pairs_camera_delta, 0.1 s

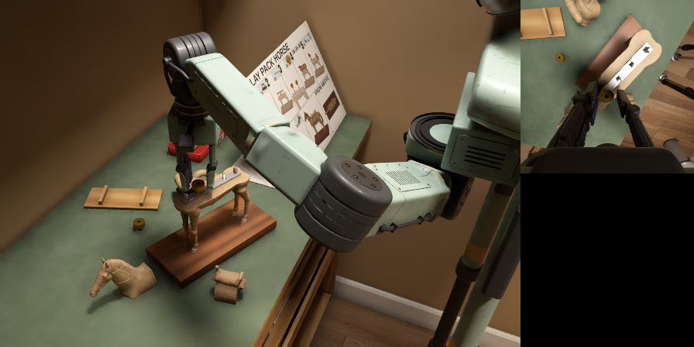R -117 8 980, -2 80 60, 100 7 -6, 32. Base. Camera 792, 2 -80 -60

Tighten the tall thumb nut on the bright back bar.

rotation rx=+0.3 ry=-9.2 rz=-6.9 grip=-16 | base forward=+0 left=+0 turn_left=+0.0
